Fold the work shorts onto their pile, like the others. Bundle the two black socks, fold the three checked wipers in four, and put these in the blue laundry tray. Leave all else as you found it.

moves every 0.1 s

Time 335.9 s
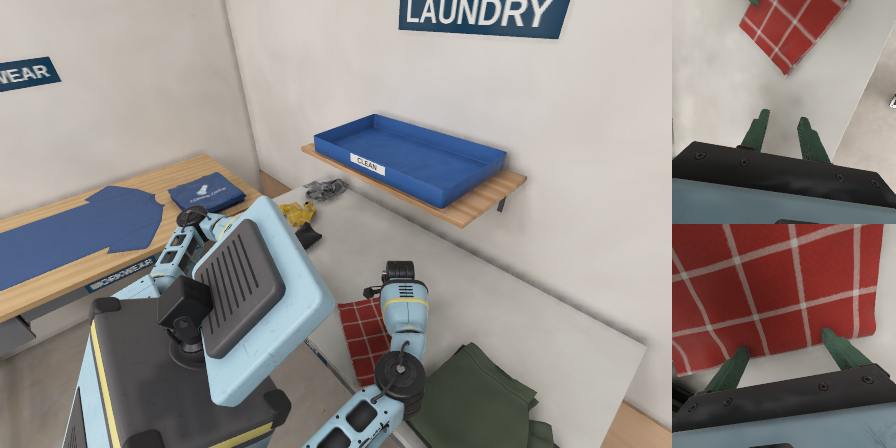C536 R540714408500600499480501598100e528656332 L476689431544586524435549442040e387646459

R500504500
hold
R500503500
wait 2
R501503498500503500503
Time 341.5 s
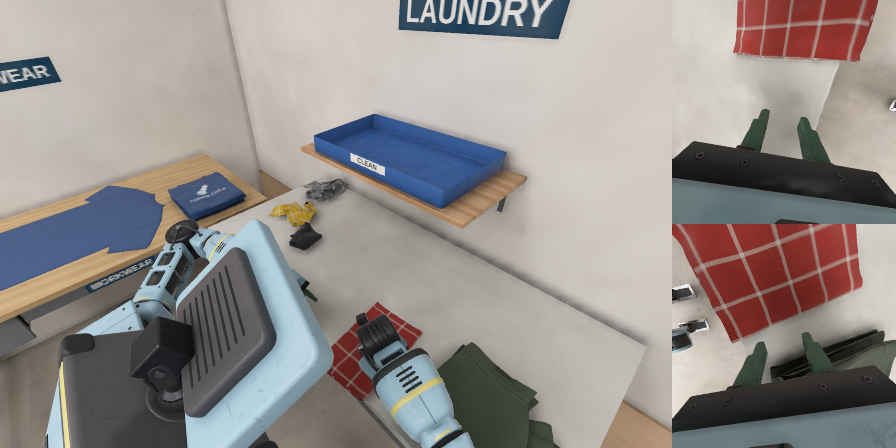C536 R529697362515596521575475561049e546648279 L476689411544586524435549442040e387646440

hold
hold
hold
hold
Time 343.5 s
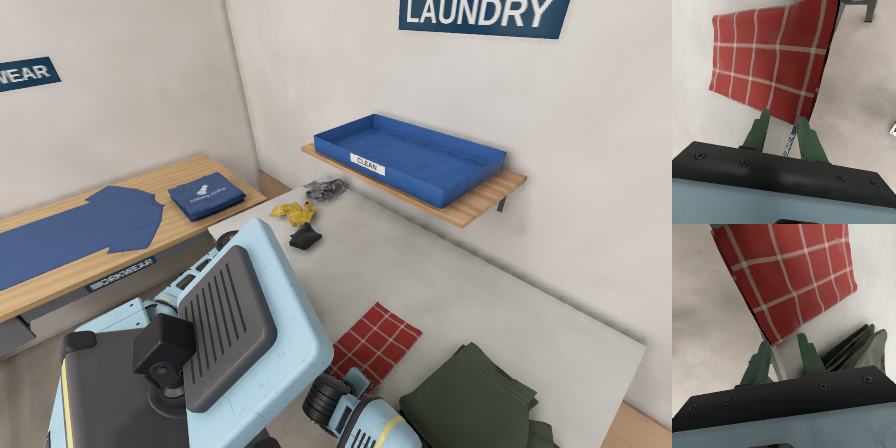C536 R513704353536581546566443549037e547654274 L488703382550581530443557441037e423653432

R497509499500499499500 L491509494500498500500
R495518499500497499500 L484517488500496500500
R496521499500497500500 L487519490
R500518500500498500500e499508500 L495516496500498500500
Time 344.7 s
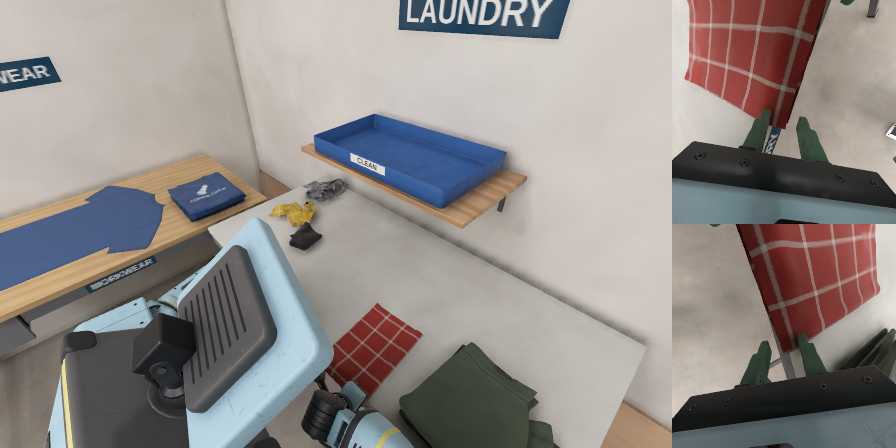C536 R510716351535581547564443551038e547661274 L484714379548581533446557438037e426659431

hold
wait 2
R501496501499500500494 L501495501500500500494
R502492502499500500487 L502491502500500500488
R502491502500500501500 L502491502
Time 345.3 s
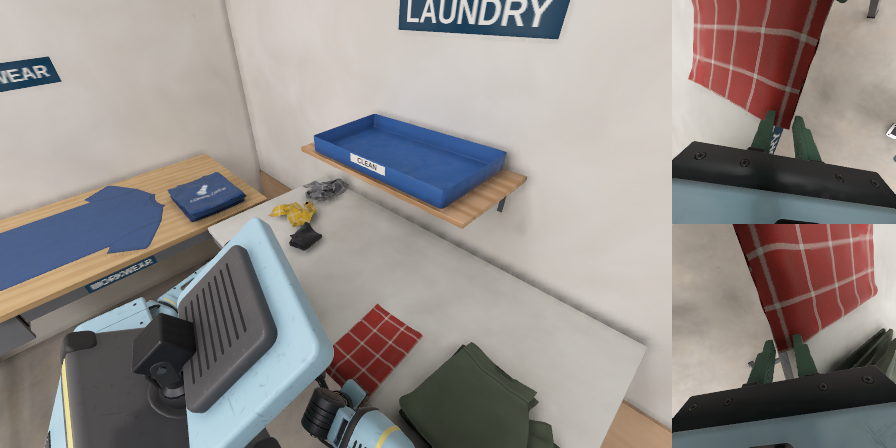C536 R510714352535581546564443552025e547660274 L485712380548581533446557438025e426658431

R502492502500500501494 L502493502500500501494
R503494502500500500500 L502495503
R503496502500500500494 L502497503500500500493
R502498502500500500500 L502499502
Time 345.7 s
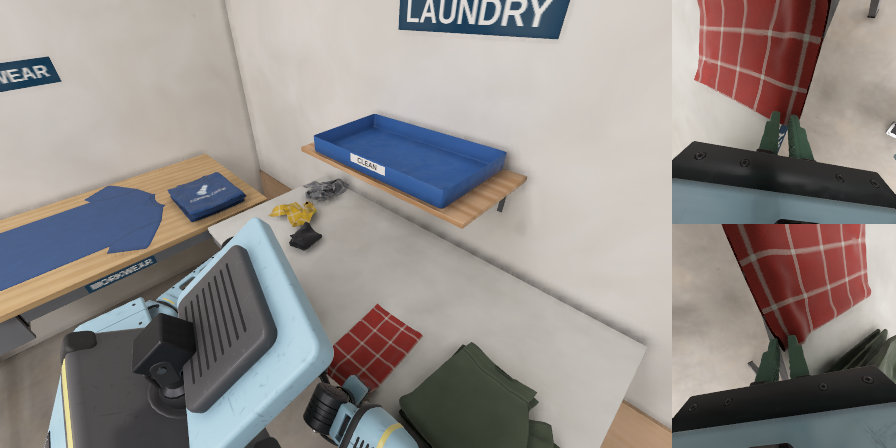C536 R511712352535581547564443552013e547658274 L485710381548582533445557438013e425657431

R502499502500500500495 L502500502500500500496
R502500502 L502501502
R503501502500500500495 L502502502500500500493
R503502502 L502502502
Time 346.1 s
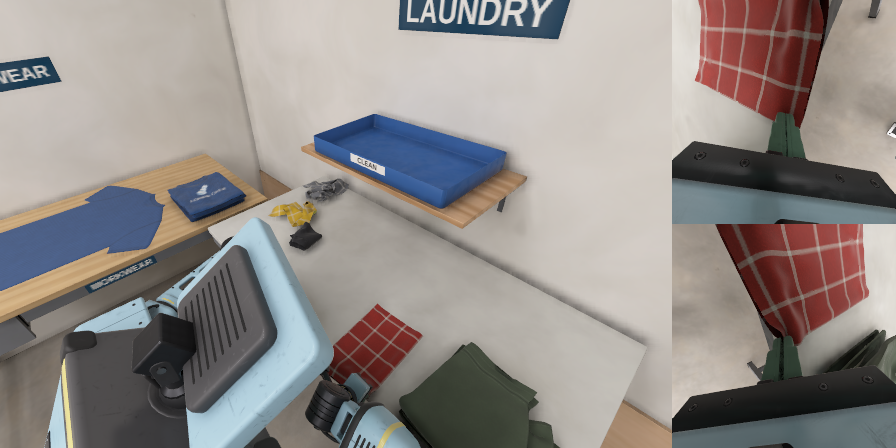C536 R513711354535581547564443552002e547658274 L486710382548581533445557438000e425657431

R502504501500500500500 L501502502
L501502502
hold
R500504500
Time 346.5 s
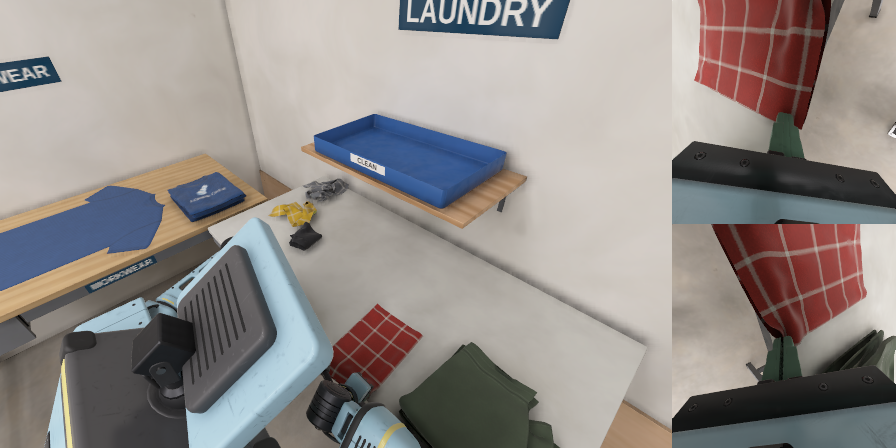C536 R513711354535581547564442551002e547658273 L487711382548581533445557438000e424657432

hold
hold
L496496496500500500523
L493492492500500499540
L494493492500500499540
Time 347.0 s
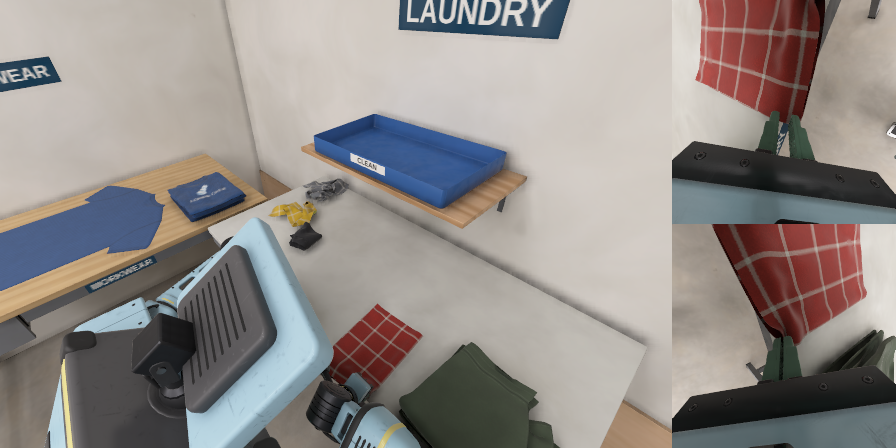C536 R513711354535581548563442551002e547658273 L485709380548581533446557438022e425657431

L495496494500500500540
L497499497500500500530
L499502499
L501508501
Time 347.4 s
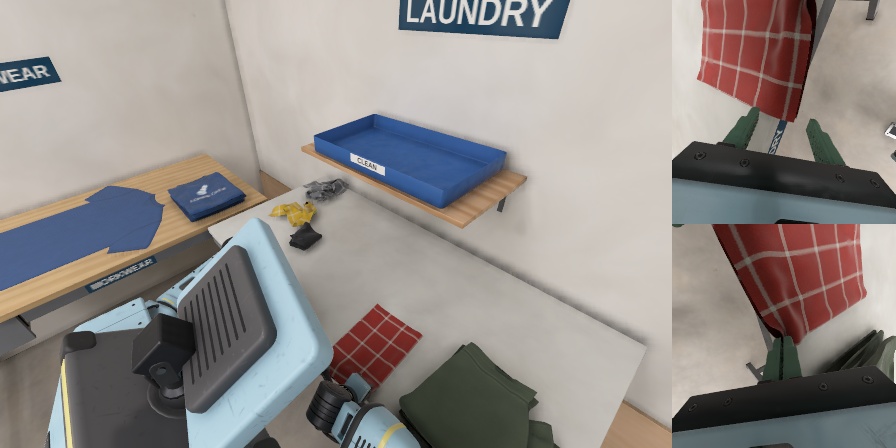C536 R513711354535581548563442551002e547658273 L483708379549581533446557438066e426657431

L503512503500500499500
L505513504501500499500
L506512505
L508510506501500499500e500502500
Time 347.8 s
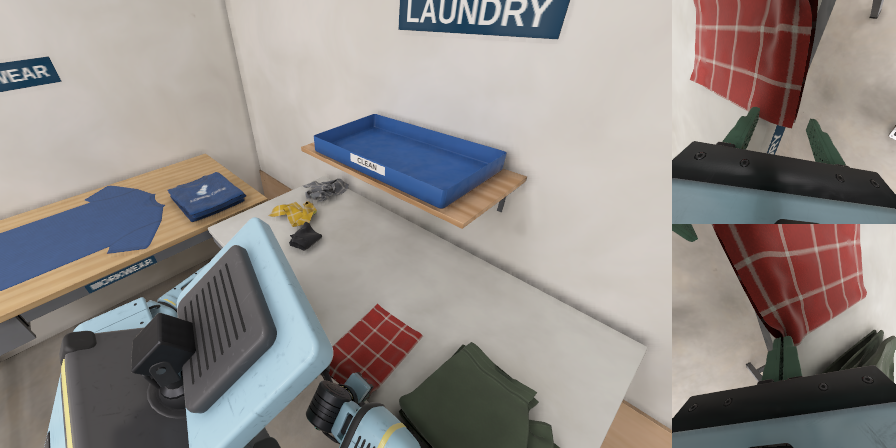C536 R513711354535581548563442551002e547658273 L485714380549580533447558439066e426660431

L507508508
L505504505
hold
hold
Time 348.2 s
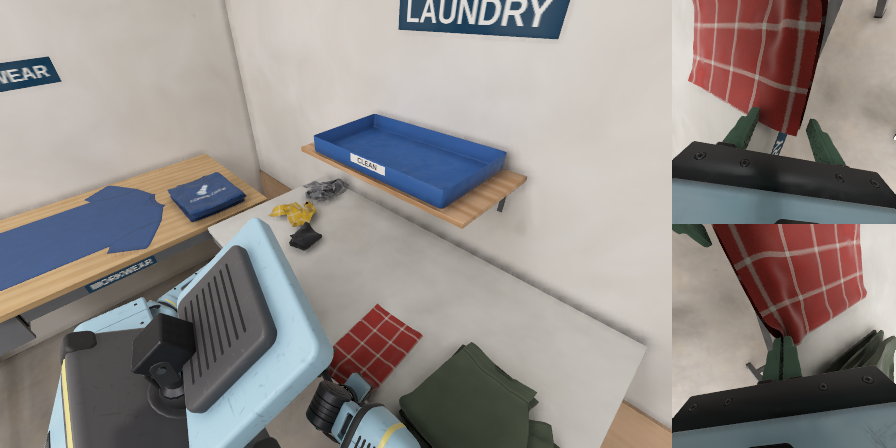C536 R513711354535581548563442551002e547658273 L487716382550580534447559439066e425660431

hold
L500499500500500499490
L499498500500500499481
L499497500
L499497500500500501490
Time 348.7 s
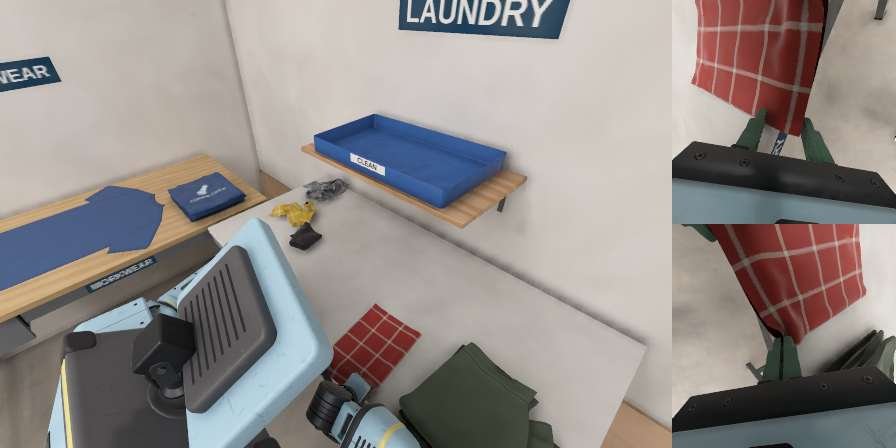C536 R513711354535581548563442551002e547658273 L487715382551579534448560439047e425660431

L500497500
L500498500500500500490
L499497500
L499498500500500500490
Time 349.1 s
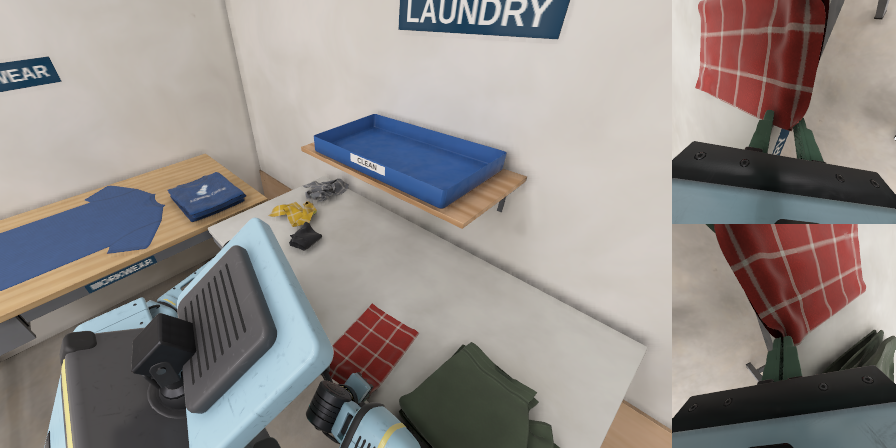C536 R513711354535581548563442551002e547658273 L487713382551579534448560439028e425659431

L500497500
L499498500500500501490
L499498500
L499497500500500500495
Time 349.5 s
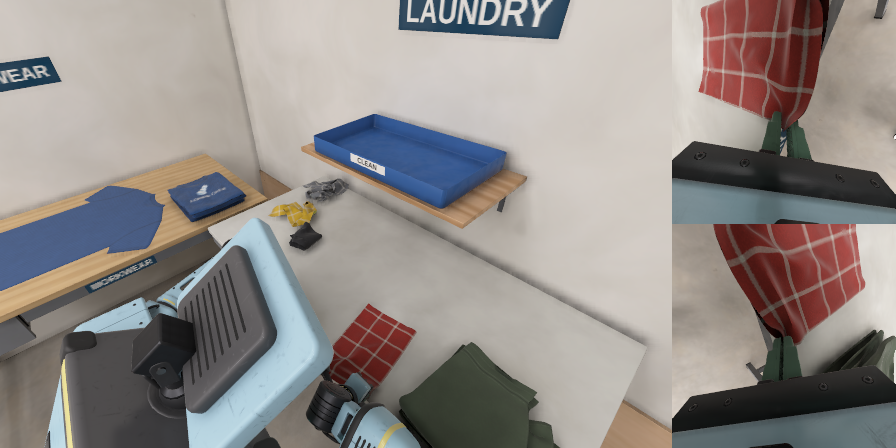C536 R513711354535581548563442551002e547658273 L486712382550579534447560440009e425658431

L500497501500500500495
L500497501
hold
hold
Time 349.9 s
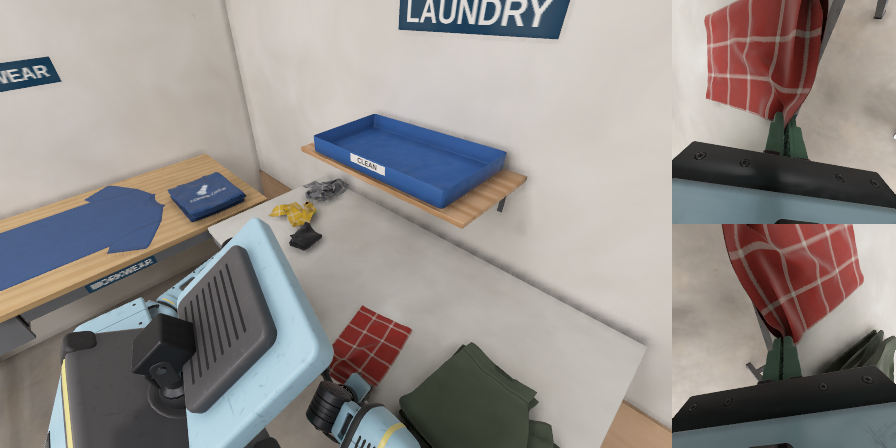C536 R513711354535581548563442551002e547658273 L486711382550579534447560440003e425658431

L500500500500500500490
hold
hold
R500491500497498502500 L500489500497497502500
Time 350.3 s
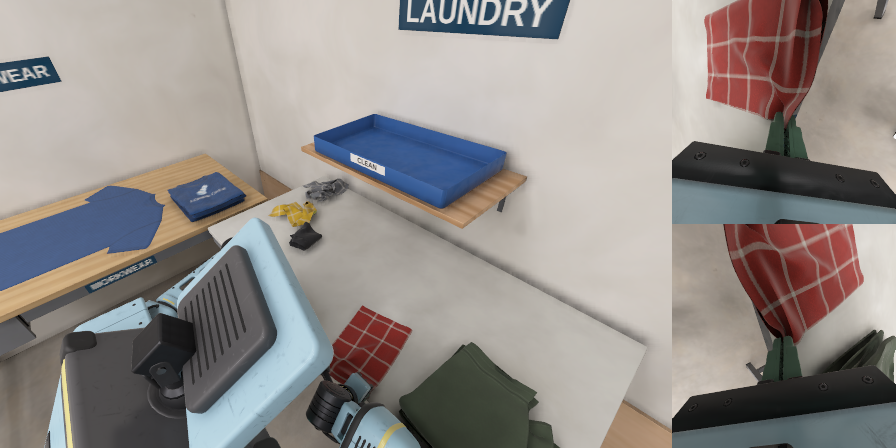C536 R513711354535581547563443552002e547658273 L486710382550580534447559439003e425658431

R500479500496495504500 L501477501495495504500
R502474504495494504500 L502476503494496505500
R504476507495495504500 L504480505494497505500
R508478513495495505500e498482502 L507483510494497505500
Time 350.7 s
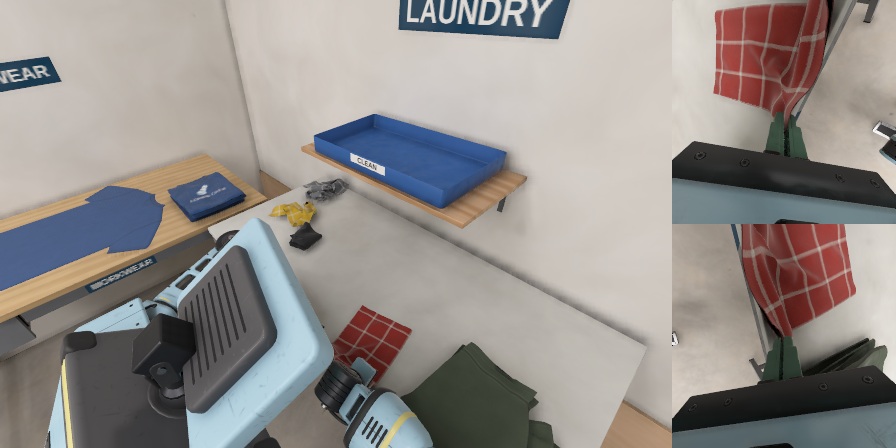C536 R514700356526586543563451561002e548651272 L487700384542586530447549431003e424652432

R512480518494495505500 L509486513494497505500e494490502
R513483520494495505500 L510489514494497505500e493491503
R512487520494495505500 L510491515493497505500
R513489521495495505500 L510493515493497505500
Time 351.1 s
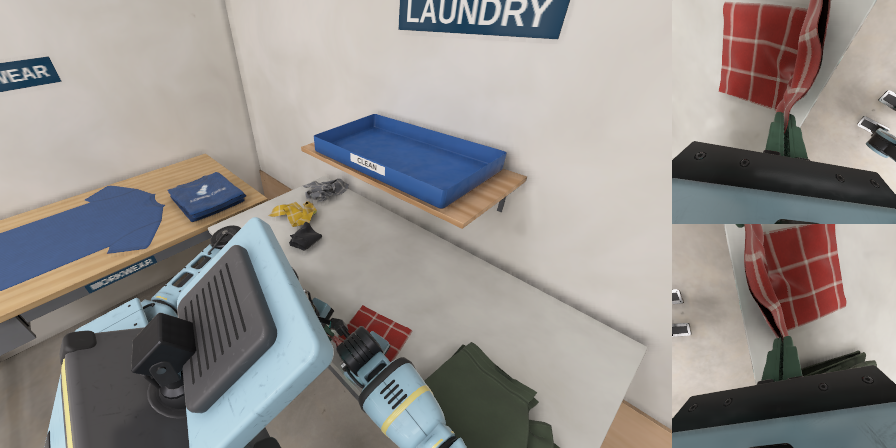C536 R520694363517591537561461568002e547646275 L491696389534591524447539425003e421649433

R514491522495496504500 L511495515493498506500
R515491522494496504500 L512494516492498506500
R515492523494496504500 L512495517492498505500
R515495523495496504500 L511497517492498505500
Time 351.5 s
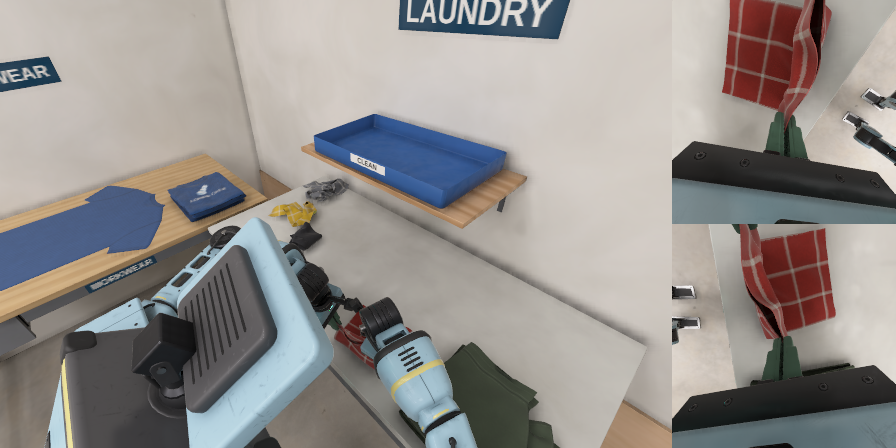C536 R527690374507595529559472576002e544644283 L497693397524596512446524419003e420649433

R514498523495496504500 L511499517492498506500
R514501522495497503500 L511502516491499506500
R515504522495499502500 L511504516490501506500
R515508522495500502500 L511507516490502506500
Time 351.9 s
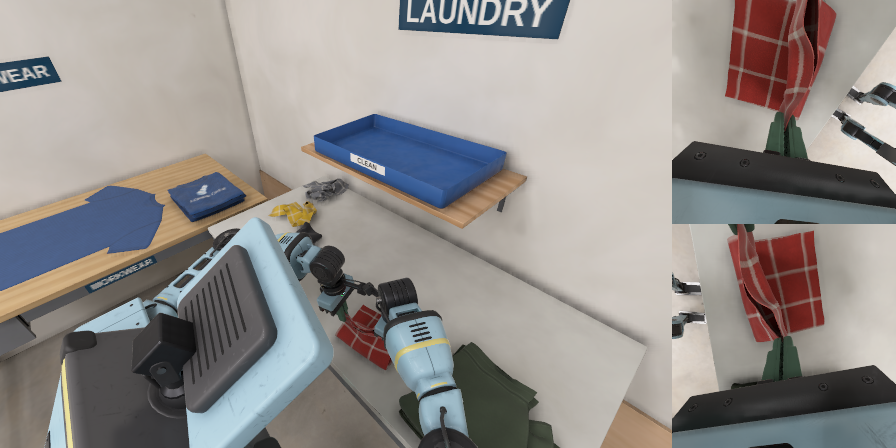C536 R534691384501598521557482580002e540645294 L502694404514599498445507417003e422651433

R514512523496499503500 L511510516490501507500
R514514522496499503500 L511511515489501507500
R514515520496500502500 L511511515489501507500
R513516519496500502500 L510513514490502507500
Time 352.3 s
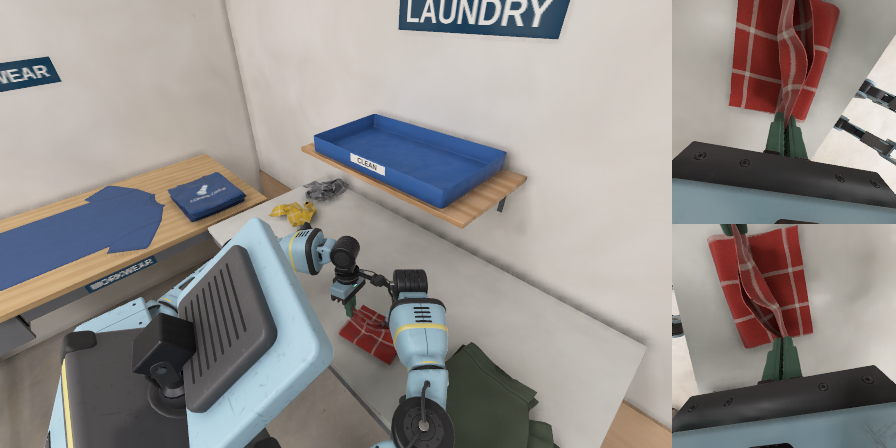C536 R540698393496599515557490581002e533648307 L507699411503598482444486419003e428655430

R512517518497499502500 L509513513491502506500
R510517515498499501500 L507512511492501505500
R509516513498500501500 L506511509493501505500
R507513510 L505510507494501504500
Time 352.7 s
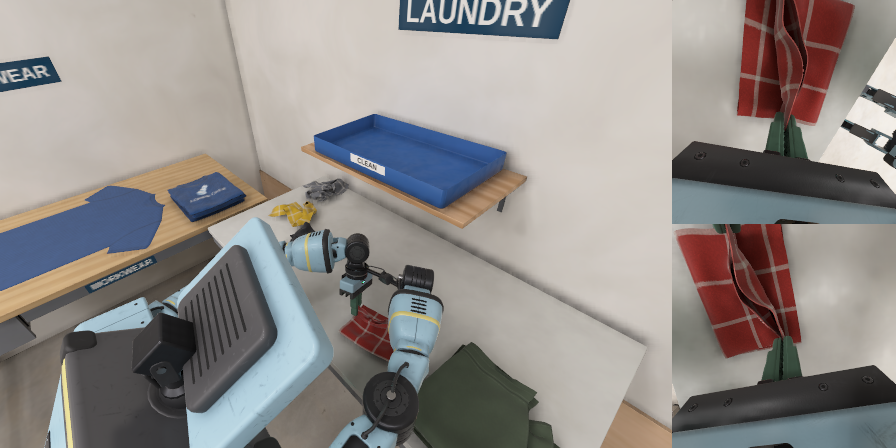C536 R544705399492599511557495582002e522652320 L510705415494595470443472422003e436658425

R503508506499500500500 L503506504496500502500
R502503502 L501502501499500501500
hold
hold
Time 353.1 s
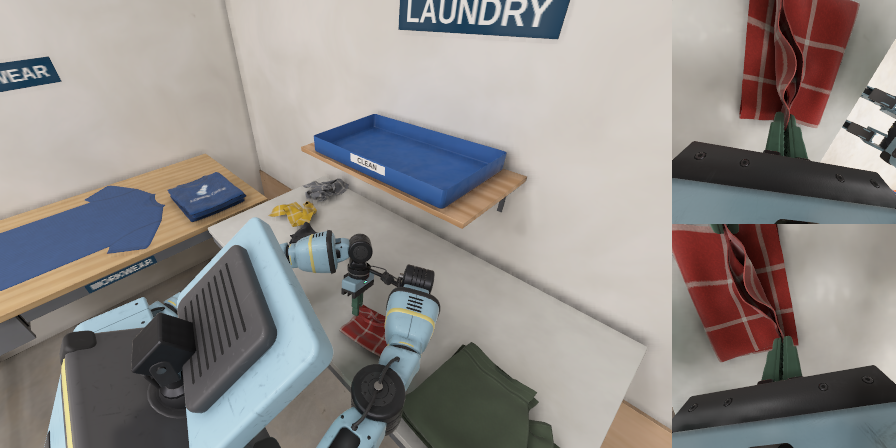C536 R545706400493599510556495582002e517652324 L510706416492595468444470423003e438659423

hold
R500500499
R499500498 L499500499 B501501500
R499500497 L499500497 B503501500
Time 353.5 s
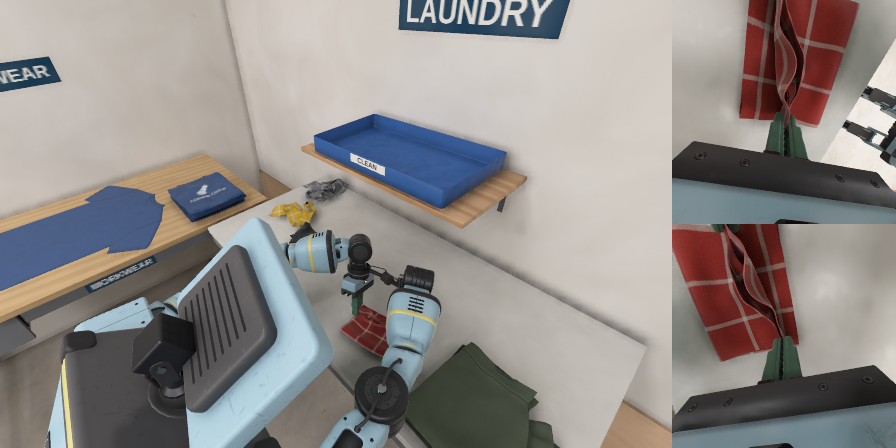C536 R545706400493599511557495582002e518652323 L510706416493595468444470423003e438659423

R498500496 L498500496e499498502 B504501501
R498500495 L498501495e497496503 B505502501
R497500493 L497500493e497499503 B506502501
R497500492 L496500492499501500500 B507503501
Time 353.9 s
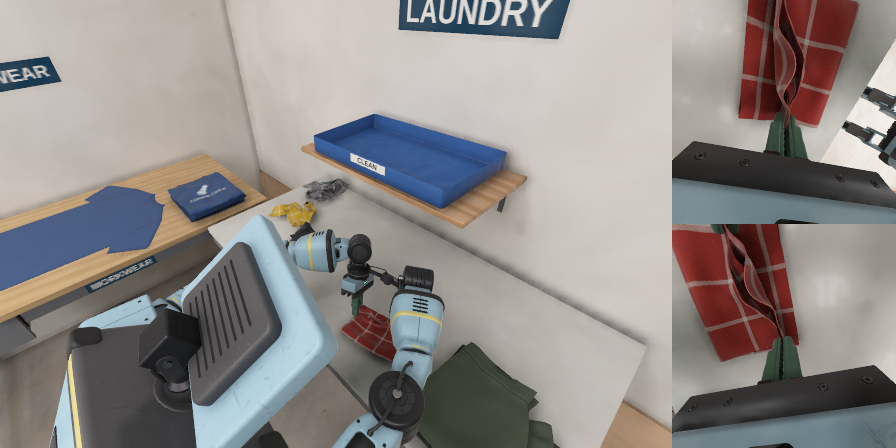C536 R545706400493599511556495582002e525653321 L510706415493595468444470423003e438658426

R497500490499501501500 L497500492 B509503502
R496501489 L497500490 B510503502
R496500489 L496500489 B510503502
R496500487 L495500488 B511504501
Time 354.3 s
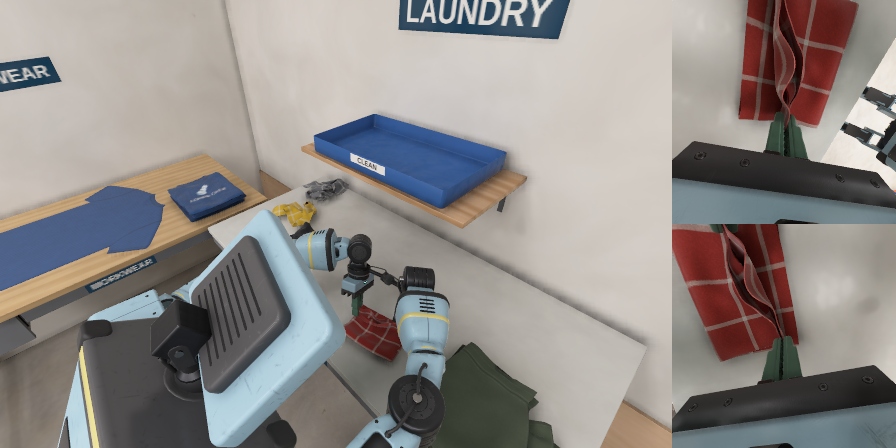C536 R545706399493599510557496582002e533653319 L510706415493594468444470423003e437659431

R494500487 L494500488 B512505502
R494501486 L495500487499501501500 B513505502
R495501485500501500500 L495500486 B514505502
R495500484 L494500485 B514505502
